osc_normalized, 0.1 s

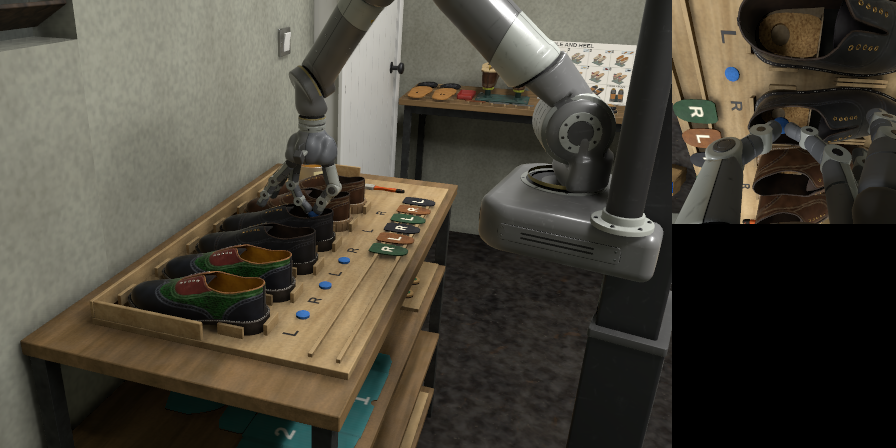R 597 -10 115, 0 0 -100, 98 20 0, 3, tips 0 -15 176, 30 111 167, 0 11 178, -30 110 168. Base. Camera -134 1151 641, 46 -80 -39, -86 -50 2

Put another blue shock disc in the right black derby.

[0.000, 0.000, -0.047, 0.000, 0.000, 0.000, 1.00, 0.000, 0.000, 0.000, 0.000, 0.000, 0.000, 0.000, 0.000, 0.000, 0.000, 0.006, -0.007, 0.000, 0.000, 0.000]
